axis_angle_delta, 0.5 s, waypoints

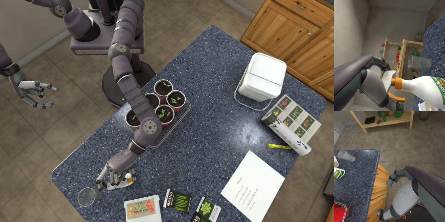R 570 -172 191, 14 78 -61, 53 -58 -61, 70, tips 15 0 140, 24 85 140, 6 84 140, -9 32 70, -23 32 63. L 937 138 192, 79 -13 -59, -17 89 -42, 85, tips 15 10 140, 24 -89 141, 6 -91 141, -9 -32 70, -22 -32 63. Camera 877 297 834, -32 6 -94, 6 100 4

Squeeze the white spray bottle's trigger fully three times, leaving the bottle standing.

right position: 0.0 0.0 0.0; rotation: 0.56 0.59 0.58 0.1; gripper: 7.0; thumb: 0.0 0.0 0.0; index: 0.0 0.0 0.0; middle: 0.0 0.0 0.0; ring: 0.0 0.0 0.0; little: 0.0 0.0 0.0
left position: 0.0 0.0 -0.1; rotation: 0.61 0.67 0.42 0.1; gripper: 5.7; thumb: 0.1 -5.1 -0.6; index: -0.2 2.6 -0.5; middle: 0.0 2.7 -0.7; ring: 0.0 -0.1 -0.8; little: 0.0 -0.1 -0.6
